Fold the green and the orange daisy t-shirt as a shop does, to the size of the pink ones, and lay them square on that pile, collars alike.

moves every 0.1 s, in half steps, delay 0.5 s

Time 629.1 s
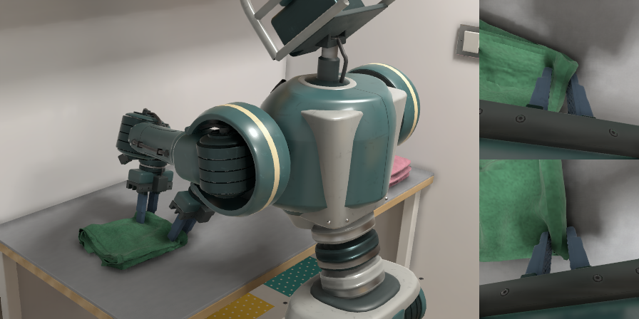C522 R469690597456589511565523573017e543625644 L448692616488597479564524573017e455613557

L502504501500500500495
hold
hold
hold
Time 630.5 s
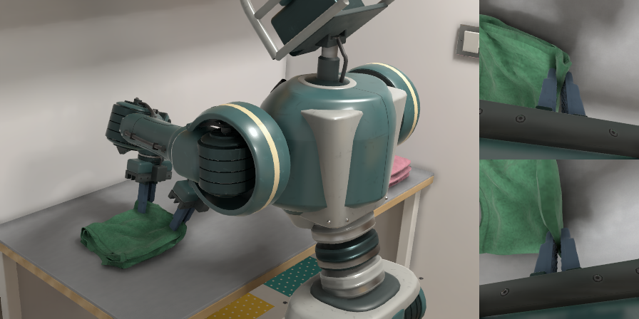C522 R469682596458590513565520573007e540620645 L447683616490598482565521573008e450606555

L500500500
R500500500
hold
R502496496 L501496498500498500500
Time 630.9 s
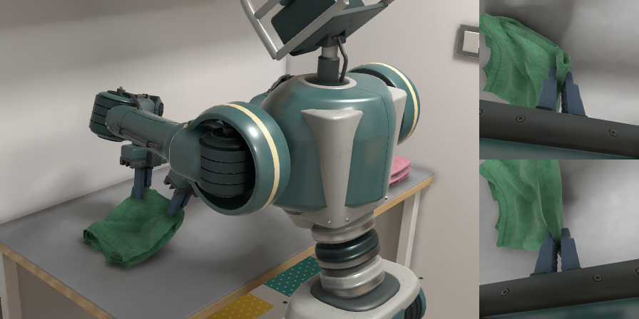C522 R468672594462591517566514574007e535614643 L446673614494599486566514574008e444601549

R505476489503496497500 L504476486503494497500
R511456481508492492500 L505454474508492492500e465462459
R513448475510490491500e472460488 L505446467510492491500e461458450
R513448475510490491500 L507446468510492491500
R513446475510490491500 L507446468508490491500
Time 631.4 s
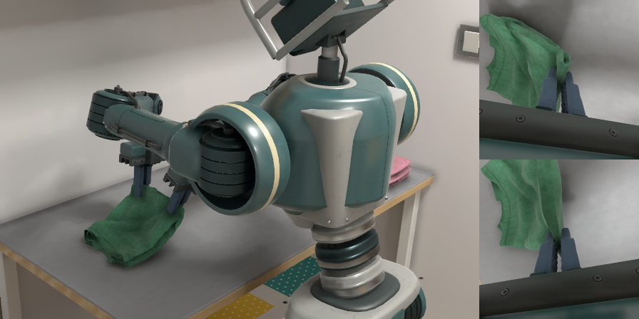C522 R468671594463591517566513574007e535614643 L446672614495599486566514574008e443600549

R514448478509490493500 L507448468508488492500
R519452486507486494500 L509452474505484493500
R523458497505480493500 L512456481503480493500
R525460502503478493500 L512460481503478493500
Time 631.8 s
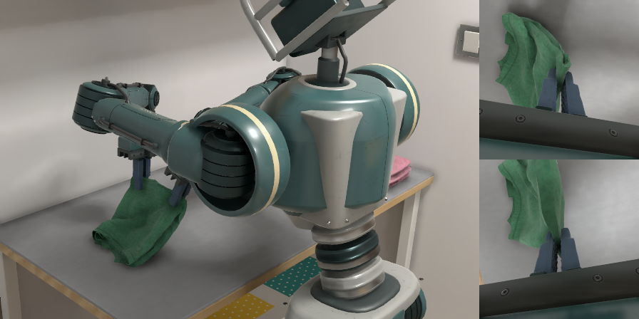C522 R470663590465592520563507577007e531609642 L447664609499600491563508578008e437594542

R525460502503478493500 L512460481503478493500
R523460501502478494500 L513462480502478494500e492476473
R522460501502478494500 L515462480502478494500e494474473
R522460501505478493500 L515460480504478495500
